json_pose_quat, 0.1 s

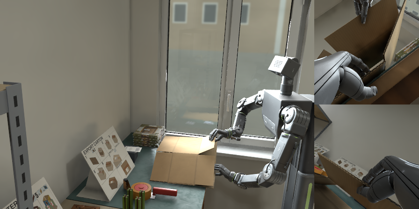R 419 -166 976, 74 35 -57, 57 10 81, 0, tips 16 28 104, 17 38 104, 5 38 103, -11 39 103, -23 40 92. L 421 -75 802, 80 -44 -42, -37 20 -91, 25, tips 13 -21 104, 18 -59 106, 4 -59 105, -10 -58 102, -23 -60 92. Base. Camera 802 1677 1714, -1 -96 -26, -100 1 2
{"right": {"position": [0.419, -0.166, 0.976], "rotation": [0.218, 0.531, 0.709, 0.410], "gripper": 0.000, "thumb": [0.016, 0.028, 0.104], "index": [0.017, 0.038, 0.104], "middle": [0.005, 0.038, 0.103], "ring": [-0.011, 0.039, 0.103], "little": [-0.023, 0.040, 0.092]}, "left": {"position": [0.421, -0.075, 0.802], "rotation": [0.274, -0.429, 0.725, -0.464], "gripper": 0.025, "thumb": [0.013, -0.021, 0.104], "index": [0.018, -0.059, 0.106], "middle": [0.004, -0.059, 0.105], "ring": [-0.010, -0.058, 0.102], "little": [-0.023, -0.060, 0.092]}, "base": [0.000, 0.000, 0.000]}

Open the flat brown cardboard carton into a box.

{"right": {"position": [0.419, -0.165, 0.979], "rotation": [0.217, 0.530, 0.709, 0.411], "thumb": [0.017, 0.055, 0.092], "index": [0.015, 0.020, 0.093], "middle": [0.004, 0.034, 0.101], "ring": [-0.010, 0.038, 0.103]}, "left": {"position": [0.421, -0.072, 0.801], "rotation": [0.270, -0.423, 0.728, -0.466], "gripper": 0.023, "index": [0.018, -0.057, 0.105], "middle": [0.003, -0.057, 0.105], "ring": [-0.010, -0.059, 0.102]}}
